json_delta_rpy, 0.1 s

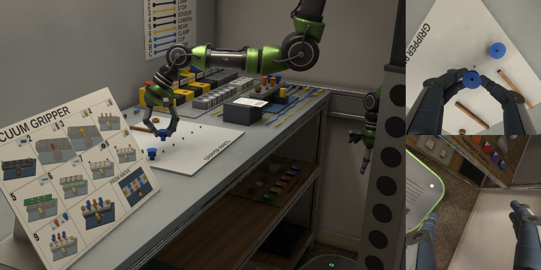R 147 -235 721, 44 -24 -87, 64 -60 49, 126, tips 0 -75 146, 12 74 147, -12 74 147. L 431 519 938, -3 -5 -100, 52 85 -6, 17, tips 0 17 146, 12 -17 147, -12 -16 146. Base. Camera -614 1408 1440, 66 -67 -35, -71 -70 1

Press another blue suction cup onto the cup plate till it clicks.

{"left": {"position": {"x": 1.7, "y": -10.4, "z": 20.4}, "rotation": {"roll": 0.1, "pitch": 0.0, "yaw": -0.7}, "grip": 0.01, "thumb": {"thumb_x": 0.0, "thumb_y": -1.6, "thumb_z": -0.3}, "index": {"index_x": 0.0, "index_y": 1.3, "index_z": -0.9}, "middle": {"middle_x": 0.0, "middle_y": 1.3, "middle_z": -0.4}}}
